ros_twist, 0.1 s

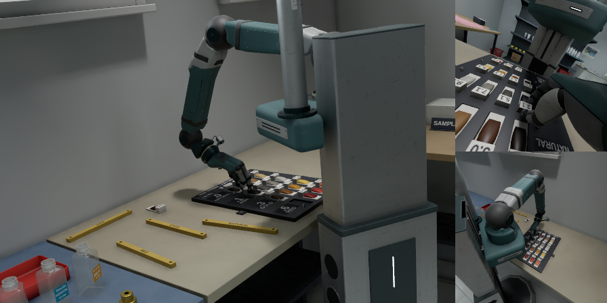R 344 168 31, -11 -37 -92, -93 -28 23, 6, tips 16 32 123, 16 62 125, 7 44 65. Base. Camera -1137 708 582, 92 -31 -26, -34 -93 -11

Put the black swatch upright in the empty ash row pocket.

twist: {linear: {x: -0.016, y: 0.016, z: 0.000}, angular: {x: -0.10, y: -0.12, z: -0.11}}
gripper: {position: 0.000}
thumb: {thumb_x: 0.000, thumb_y: 0.000, thumb_z: 0.000}
index: {index_x: 0.000, index_y: 0.000, index_z: 0.000}
middle: {middle_x: 0.000, middle_y: 0.000, middle_z: 0.000}
cmd_vel: {linear: {x: 0.000, y: 0.000}, angular: {z: 0.00}}
